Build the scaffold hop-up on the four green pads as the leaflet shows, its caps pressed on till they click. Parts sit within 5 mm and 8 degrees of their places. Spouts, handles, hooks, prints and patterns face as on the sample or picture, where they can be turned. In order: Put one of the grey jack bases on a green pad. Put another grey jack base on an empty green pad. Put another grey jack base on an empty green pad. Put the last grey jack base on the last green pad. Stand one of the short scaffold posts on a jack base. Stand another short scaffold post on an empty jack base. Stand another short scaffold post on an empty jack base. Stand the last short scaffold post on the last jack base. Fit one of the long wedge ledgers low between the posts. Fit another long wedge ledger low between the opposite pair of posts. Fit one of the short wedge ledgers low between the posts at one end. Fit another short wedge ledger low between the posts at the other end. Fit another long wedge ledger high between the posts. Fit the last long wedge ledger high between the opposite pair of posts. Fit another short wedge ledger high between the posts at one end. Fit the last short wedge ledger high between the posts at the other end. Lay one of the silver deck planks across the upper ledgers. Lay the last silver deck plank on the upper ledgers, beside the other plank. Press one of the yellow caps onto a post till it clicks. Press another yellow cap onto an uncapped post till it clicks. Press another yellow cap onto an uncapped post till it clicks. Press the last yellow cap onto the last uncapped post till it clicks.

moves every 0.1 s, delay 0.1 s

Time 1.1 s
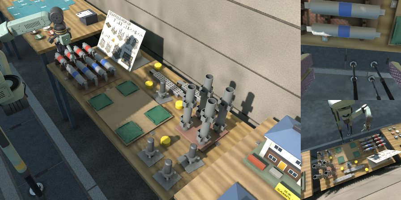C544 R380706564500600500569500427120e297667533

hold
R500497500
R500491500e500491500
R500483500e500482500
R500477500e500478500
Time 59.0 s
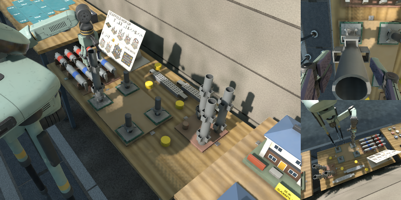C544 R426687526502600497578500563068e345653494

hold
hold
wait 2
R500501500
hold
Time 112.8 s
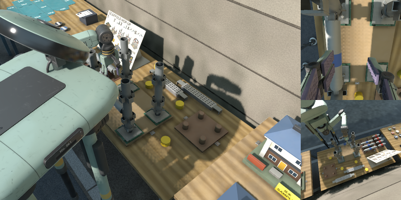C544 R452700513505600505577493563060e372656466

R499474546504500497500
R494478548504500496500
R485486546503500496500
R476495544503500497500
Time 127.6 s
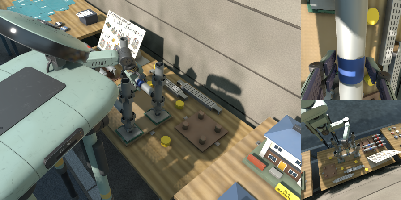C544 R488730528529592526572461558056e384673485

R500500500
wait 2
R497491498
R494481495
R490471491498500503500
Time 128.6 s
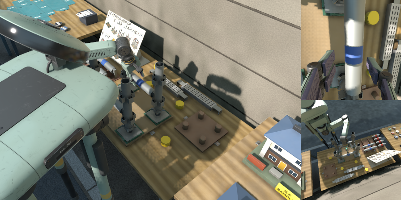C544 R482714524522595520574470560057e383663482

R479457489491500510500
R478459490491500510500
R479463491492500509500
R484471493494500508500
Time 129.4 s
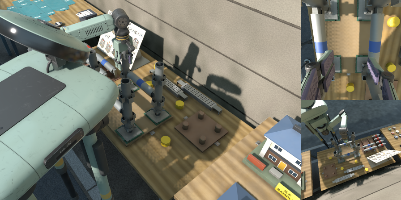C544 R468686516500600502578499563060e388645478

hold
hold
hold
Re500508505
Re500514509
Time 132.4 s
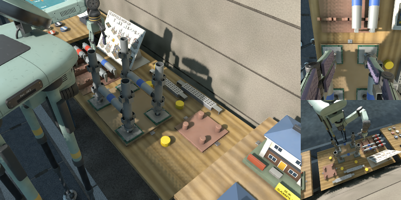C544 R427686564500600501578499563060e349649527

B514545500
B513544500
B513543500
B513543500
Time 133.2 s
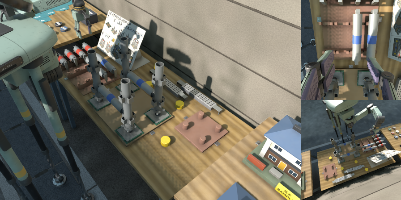C544 R402686595500600501578499563060e323649557

B511536500
B511534500
B510532500
B509529500
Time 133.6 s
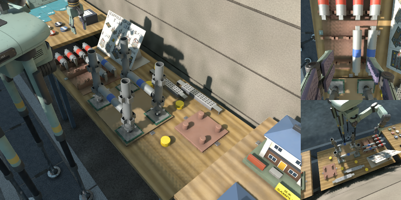C544 R391686607500600501578499563060e312649570

B508527500
B507524500
B506521500
B505517500
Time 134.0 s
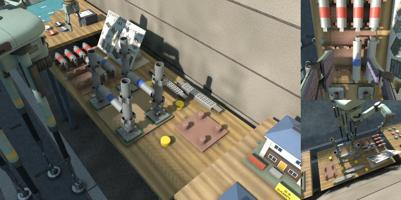C544 R384686616500600501578499563060e304649579

B504514500
B503511500
B503508500
hold
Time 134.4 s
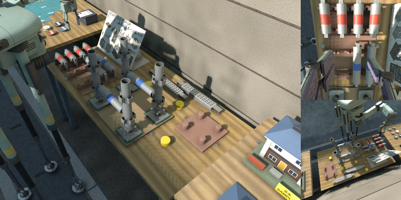C544 R380686621500600501578499563060e300649584

hold
hold
hold
hold
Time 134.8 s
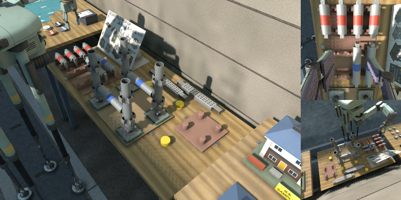C544 R380686621500600501578499563060e299649585

hold
hold
R499507504498499502500
R498515509496499505500
R503524517493500508500
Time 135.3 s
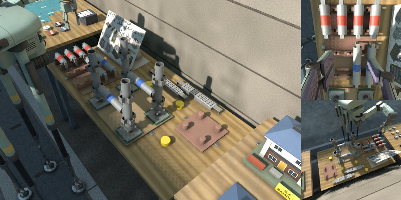C544 R379688622498600499577502563060e301649587

R509530523491500510500
R511536528490500513500
R512539531490500514500
R512541532490500512500e550508525
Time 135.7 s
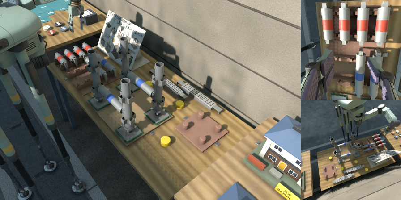C544 R382700631484598487576520562060e313652596

R511541532492500510500e548510521
R511541532496500506500e541512516
R511541532e533513512
R511540532501501500500e529519511
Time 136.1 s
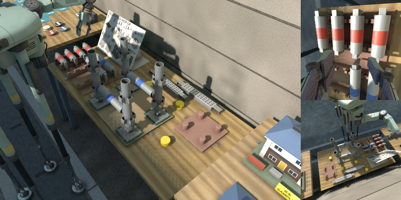C544 R387718645470592474571539558060e333657606

R511538530
R509531523
R506523517
R503512509
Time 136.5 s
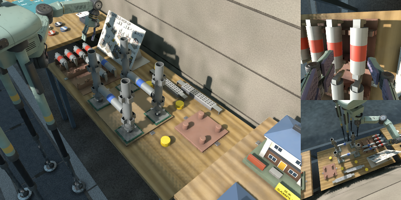C544 R391733657469592474571540557060e345666610

hold
hold
hold
R498509498
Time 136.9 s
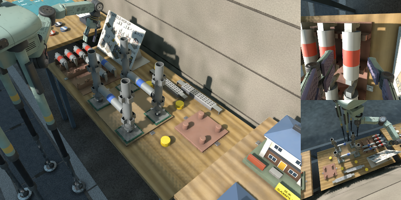C544 R392736659470592475572539558060e347669611

R495519496
R491527493
R490528493
R492526493
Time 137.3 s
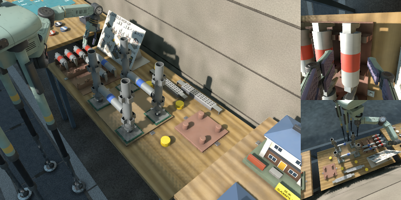C544 R390743658470592475572539558060e344671611

R494519495500499500460
R496511497500499500460
R498505498500500500460
R499502499500500500460
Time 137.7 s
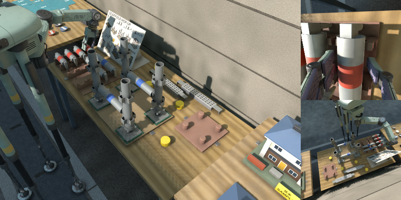C544 R387752655470592475571539558054e341675611

R500501500500500500460
R500500501500500500490
R500500500500500500490
R500501500500500500490
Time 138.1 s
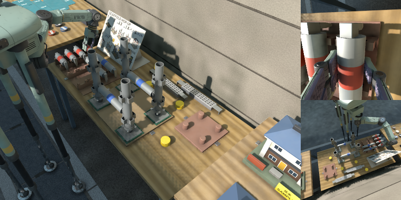C544 R387752655470592475571539558042e340675611

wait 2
R500499501
R500497501
R500496501
R500494500
hold
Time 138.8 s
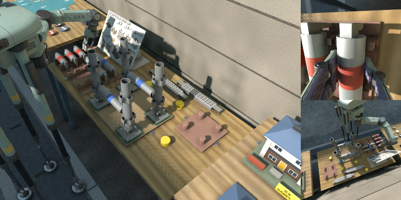C544 R387752655470592475571539558041e340675611

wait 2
R500493501
hold
R500492500
hold
R500491500
hold
R500490500
R500489500
hold
R500488500
hold
R500487500
hold
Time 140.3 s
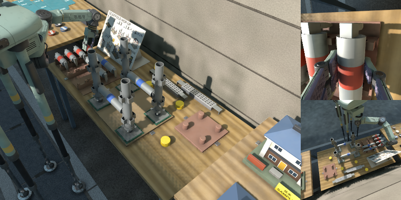C544 R387752655470592475571539558041e340674611

R500486500
hold
hold
R500485500
hold
hold
R500484500
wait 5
R501502500
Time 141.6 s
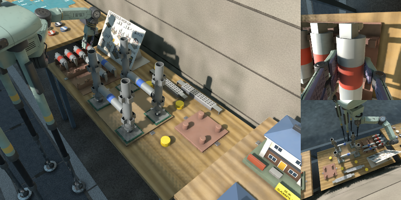C544 R386747655470592476571539558041e340672610

R500499500
hold
hold
hold
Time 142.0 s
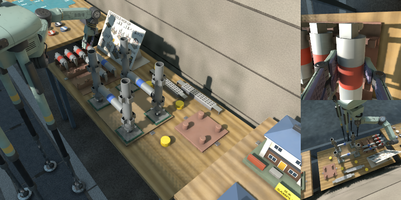C544 R386748655470592475571539558041e340673610

R501487500
R501474499500498500500
R502461496500492500500
R504455491500486500500
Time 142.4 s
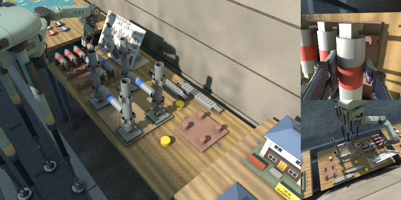C544 R387741655470592475570539560041e340670610

R509457482499483500500
R513465472499483500500
R518472464499483500500
R522476457499482500500e489481492
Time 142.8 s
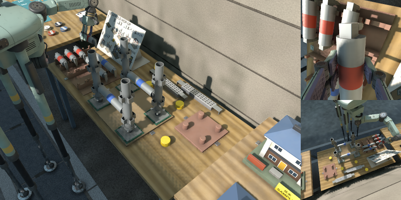C544 R391724646478592468553539575041e336661608

R524480453499481500500e489481491
R525483451499480500500e489483491
R524487452499481499500e489486492
R525489450499480499500e489488493
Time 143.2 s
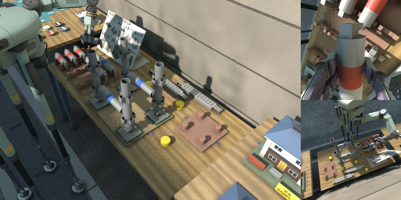C544 R402717625487592463530539587041e331654604

R524492451499481499500e489500497
R524494449499481499500e488510500
R524496449499481499500e490511501
R523496450499480499500e492510501
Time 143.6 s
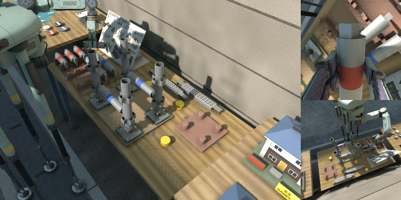C544 R412714604499592462504539592041e326652602

R523497450499480499500e496510502
R523498450499481499500e502500500
R524499449499481499500e505498501
R524499448499481499500e508499502
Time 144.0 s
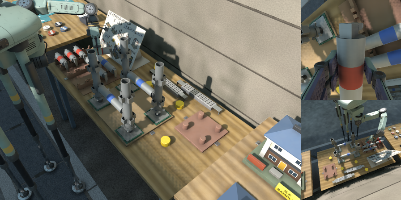C544 R422713582510592463477539589041e325654602

R524499449499481499500e512503505
R523499450499481499500e515500505
R523500451499482498500e521496504
R521501453499483498500e526497504
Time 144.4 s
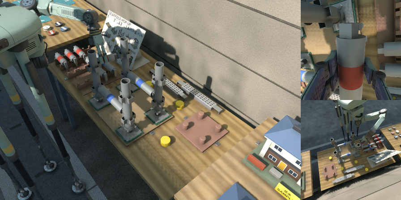C544 R431714561520592467453539579041e330653604

R517501462499488499500e526502506
R512500473499494499500e523508506
R507499486e513508504
Re505505502
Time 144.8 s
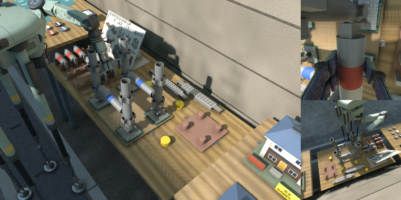C544 R438714546526592470442540571041e341653606

hold
hold
R505501495501500499500
R509502490
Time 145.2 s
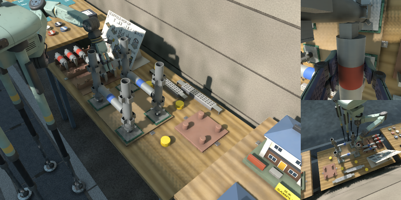C544 R438715546526592469442540571041e342654607

R510502488501500499500
R510502490
R506506492
R504509495
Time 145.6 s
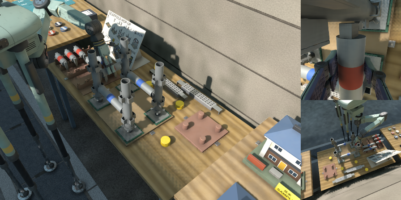C544 R443716541527592471443540572041e349652606

R501511498
R500513499
R500513500
R499512500
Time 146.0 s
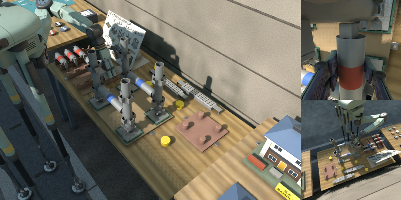C544 R443722540527592470443540572041e351653607

R500513500
R500513500
R499512501
R499510501
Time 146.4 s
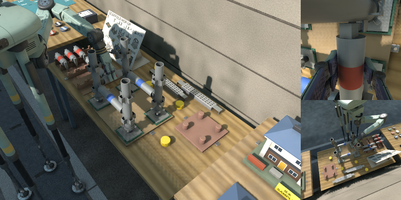C544 R443728540527592470443540572041e353655607

R499506500
hold
hold
R500502500500500500515
hold
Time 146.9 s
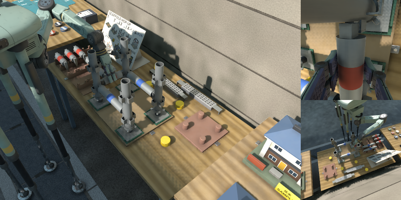C544 R443730540527592470443540572041e353656608

R500501500
hold
hold
R500500500
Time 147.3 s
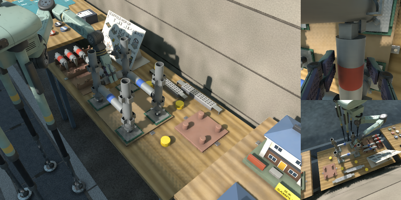C544 R443731540527592470443540572056e353656608

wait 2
R497490503
R493479508500501500500
R489471513500505500500
R485468520500510500503
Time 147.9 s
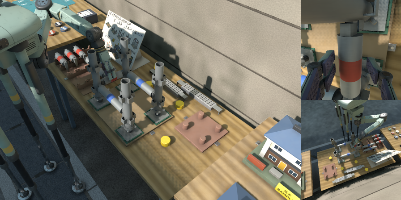C544 R441725542527592470444540572056e350655607

R481474530500515501500e470517502
R477482538500518501500e470523502
R474491544500519501500e471525501
R473496547500519501500
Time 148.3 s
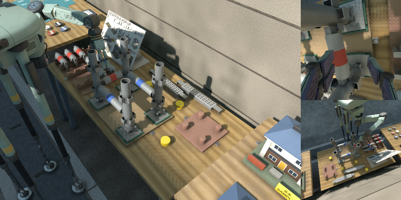C544 R432715556520592465461540583059e337660607

R473501548500519501500
R473503549500520501500
R473505548500520501500
R473506549501520501500
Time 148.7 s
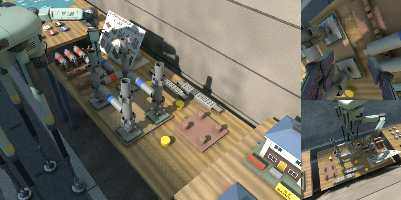C544 R421715577509592461486540591059e327670607

R474506548501519501500
R473507549501519501500e495498498
R473509548501519501500e497481496
R474509548501520501500e500475496
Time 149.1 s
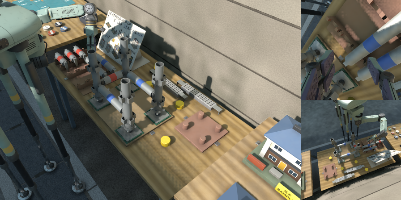C544 R409717597497592460512540591059e323673606

R473510549501520501500e502475496
R474511548501519501500e505478497
R474513548502519501500e505485498
R473514548502519501500e507495501
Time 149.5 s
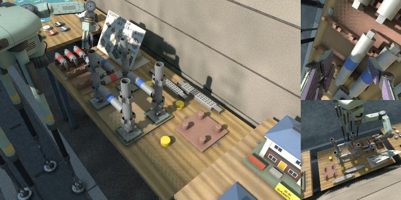C544 R398722618485592463537540584059e323663605

R473515546501519501500e508494501
R473517546501520500500e508497502
R473520543502520500500
R474523538502518501500
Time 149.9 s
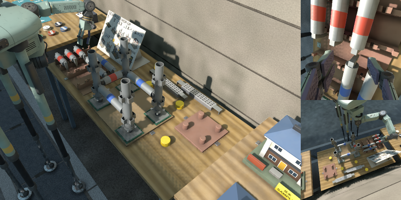C544 R386728637476592469559539570059e326662605

R479521530501514501500
R485516520501510500500
R492509510501506500500
hold
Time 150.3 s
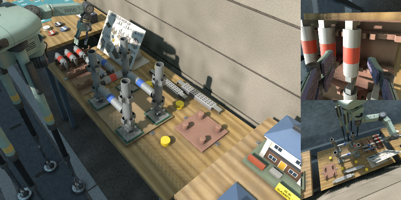C544 R378736648470592475571539559059e327666606

hold
R500500500
R499502500
R497510498
